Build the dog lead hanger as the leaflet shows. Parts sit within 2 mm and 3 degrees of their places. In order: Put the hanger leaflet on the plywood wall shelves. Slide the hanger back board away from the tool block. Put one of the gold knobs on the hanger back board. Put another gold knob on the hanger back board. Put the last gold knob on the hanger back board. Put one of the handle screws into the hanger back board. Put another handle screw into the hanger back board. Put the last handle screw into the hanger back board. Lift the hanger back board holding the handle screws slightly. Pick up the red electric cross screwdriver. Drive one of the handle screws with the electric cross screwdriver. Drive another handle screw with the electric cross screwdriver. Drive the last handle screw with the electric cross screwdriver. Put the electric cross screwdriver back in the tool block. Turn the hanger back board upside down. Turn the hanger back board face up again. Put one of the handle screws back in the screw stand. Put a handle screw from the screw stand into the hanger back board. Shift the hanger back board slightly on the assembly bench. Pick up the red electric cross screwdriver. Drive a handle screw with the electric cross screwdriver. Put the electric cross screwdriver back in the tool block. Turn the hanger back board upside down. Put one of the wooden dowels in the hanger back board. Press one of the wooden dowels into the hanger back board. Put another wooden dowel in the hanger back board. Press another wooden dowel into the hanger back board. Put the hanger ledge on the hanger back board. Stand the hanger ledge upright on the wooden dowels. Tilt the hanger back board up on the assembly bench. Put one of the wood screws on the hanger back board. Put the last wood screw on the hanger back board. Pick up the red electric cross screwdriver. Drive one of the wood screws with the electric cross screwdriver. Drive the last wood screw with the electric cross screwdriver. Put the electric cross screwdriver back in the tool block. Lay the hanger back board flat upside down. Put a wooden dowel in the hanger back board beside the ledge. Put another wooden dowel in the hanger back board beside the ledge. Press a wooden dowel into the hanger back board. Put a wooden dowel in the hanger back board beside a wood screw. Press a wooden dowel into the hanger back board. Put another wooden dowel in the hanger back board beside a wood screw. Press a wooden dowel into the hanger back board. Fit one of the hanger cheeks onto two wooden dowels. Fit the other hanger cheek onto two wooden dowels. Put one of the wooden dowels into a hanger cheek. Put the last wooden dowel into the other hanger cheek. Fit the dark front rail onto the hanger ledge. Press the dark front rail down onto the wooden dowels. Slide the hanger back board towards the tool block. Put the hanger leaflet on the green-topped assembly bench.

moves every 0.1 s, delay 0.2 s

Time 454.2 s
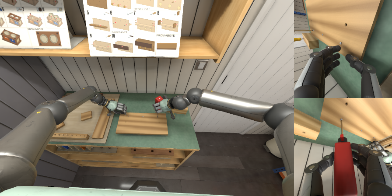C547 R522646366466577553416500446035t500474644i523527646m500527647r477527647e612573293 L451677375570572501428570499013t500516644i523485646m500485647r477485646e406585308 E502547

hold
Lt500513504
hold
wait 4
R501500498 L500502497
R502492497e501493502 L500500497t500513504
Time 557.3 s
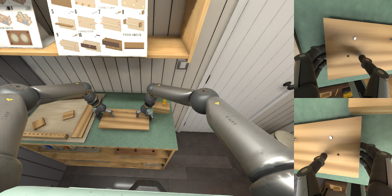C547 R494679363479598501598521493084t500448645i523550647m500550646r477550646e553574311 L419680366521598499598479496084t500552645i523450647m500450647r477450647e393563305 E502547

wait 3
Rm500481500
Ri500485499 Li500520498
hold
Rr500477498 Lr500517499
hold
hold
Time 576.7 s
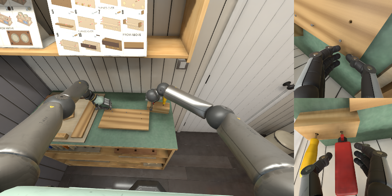C547 R514655393510577563401500516058t500462645i523537647m500537647r477537647e573591304 L418677386548587510415549481013t500516645i523485646m500486646r477486646e414581311 E502547

R499500499
hold
hold
Lt500510503
hold
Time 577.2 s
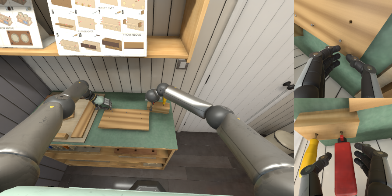C547 R514655393510577563401500516060t500461645i523538646m500538647r477538646e572591304 L418677386548587510415549481013t500516645i523485646m500486646r477486646e414581311 E502547

hold
Rt500501500i500499500m500499500r500499500
Rt500505500i500495500m500495500r500496500
Rr500495500
Rt500505500i500495500m500495500r500495500
Rt500505500i500495500m500495500r500495500
Rt500505500i500495500m500495500r500495500
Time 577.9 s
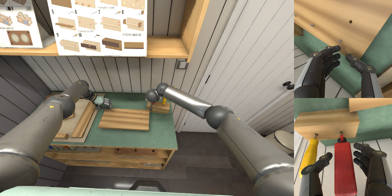C547 R514655393510577563401500516055t500462645i523536647m500536647r477536646e572591304 L418677386548587510415549482013t500516645i523485646m500486646r477486646e414581311 E502547

Rt500505500i500495500m500495500r500495500
Rt500505500i500495500m500494500r500495500 Lt500509503
Rt500505500i500495500m500494500r500495500
Rt500501500i500495500m500494500r500495500
Rt500501500i500499500m500499500r500499500
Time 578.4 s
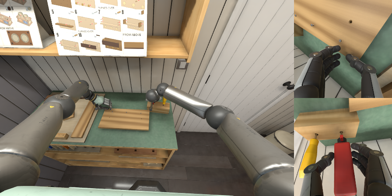C547 R514655393510577563401500516041t500469645i523528647m500528647r477528647e572591304 L418677386548587510415549482013t500516645i523485646m500486646r477486646e414581311 E502547

Rt500515496i500494499m500493498r500494499
Rt500532487i500486496m500485495r500487496
Rt500544477i500478492m500477491r500478492
Ri500477492m500476491r500477492
Ri500475492m500474491r500476492
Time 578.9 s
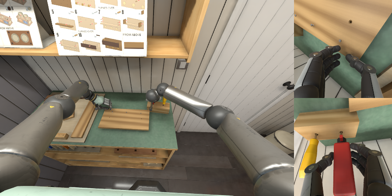C547 R514655393510577563401500516037t500471645i523526647m500526647r477526647e572591304 L418677386548587510415549481012t500516645i523485646m500486646r477486646e414581311 E502547

Ri500476491
R501494500
R501486500
R500475499e498491505
R500466499
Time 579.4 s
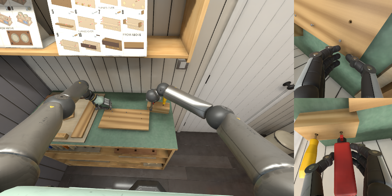C547 R514655393510577563401500516035t500473644i523526647m500526647r477525647e572591304 L418677386548587510415549481012t500516644i523485646m500486646r477486646e414581311 E502547

R500462499
R500462499
R501469499
R501476500
R500486499
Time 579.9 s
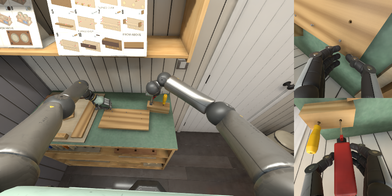C547 R514638393510577563401500516035t500473644i523526646m500526647r477525647e572587306 L418677386548587510415549481012t500516644i523485646m500486646r477486646e414581311 E502547

R500493499
hold
hold
hold
R490500495500496500500
